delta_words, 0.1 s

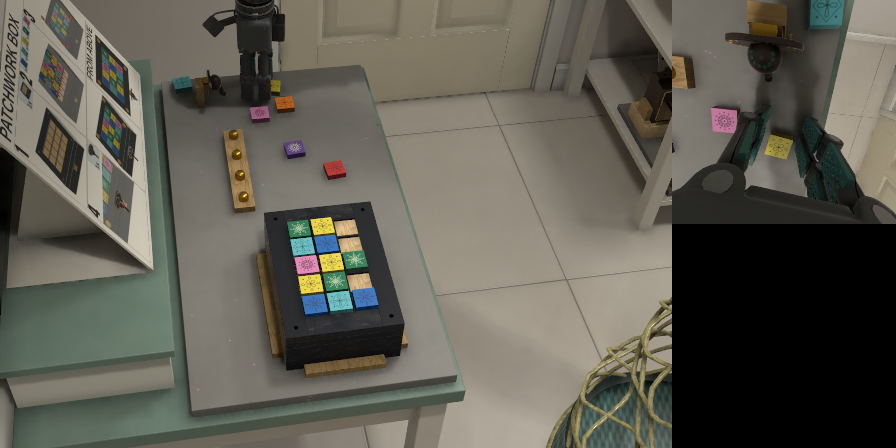R -101 1074 1323, 0 100 0, 1 0 100, 44. Camera 1916, 3 74 68, 100 -3 0

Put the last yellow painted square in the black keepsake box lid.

R right 0 close 16
